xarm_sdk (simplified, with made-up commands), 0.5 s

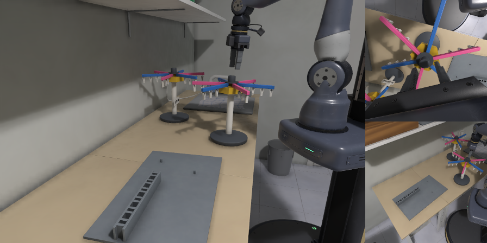R 252 -294 1075, 4 -7 -100, 5 100 -7, 44. Base. Camera 745 665 1178, -26 -91 -31, -96 27 0
arm.set_servo_cartesian([251.7, -294.3, 1074.8, -175.9, 2.7, 177.5])
arm.set_gripper_position(338)
base.move(0.0, 0.0, 0.0)

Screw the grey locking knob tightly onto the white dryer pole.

arm.set_servo_cartesian([240.8, -277.7, 1088.2, -167.7, -3.3, 227.9])
base.move(0.1, 0.1, 0.0)
